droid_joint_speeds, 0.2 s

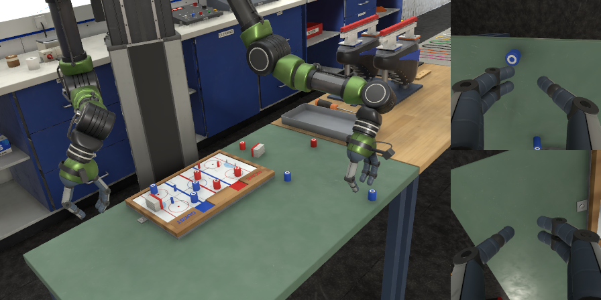R joints -6 -11 109 -39 -88 -104, 411 -257 101, 0 0 -100, -30 95 0, 31, tips 0 -25 146, 12 23 147, -12 24 147. L joints 32 24 60 36 -90 79, 543 446 57, -3 5 -100, 39 -92 -6, 31, tips 0 25 146, 12 -23 146, -12 -24 146. Torso joints 709. Base. Camera 1386 -126 693, -86 21 -46, 29 95 -10

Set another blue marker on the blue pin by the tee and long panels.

[0.00, 0.00, 0.00, 0.00, 0.00, 0.00, 0.75, 0.000, 0.000, 0.000, 0.000, 0.000, 0.000, 0.000, 0.000, 0.000, 0.08, 0.22, -0.43, 0.00, 0.20, -0.11, 0.75, 0.000, 0.000, 0.000, 0.000, 0.000, 0.000, 0.000, 0.000, 0.000, 0.000, 0.000, 0.000, 0.00]
